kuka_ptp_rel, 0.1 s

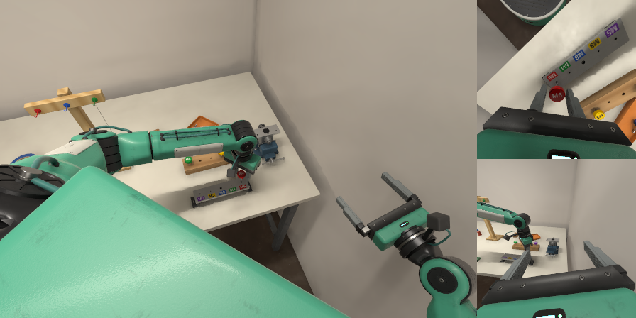R joints -4 21 -17 124 62 -39 128, 505 -70 340, 60 78 -16, 79 -57 23, 110. L joints 35 41 -61 91 51 -80 42, 538 269 93, 0 0 -100, 1 100 0, 39. Torso joints 872. Camera 118 38 853, 51 29 -81, 50 -86 0

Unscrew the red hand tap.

L: PTP_REL {A1 1.23, A2 0.43, A3 -1.86, A4 -0.03, A5 0.85, A6 0.93, A7 -11.20}
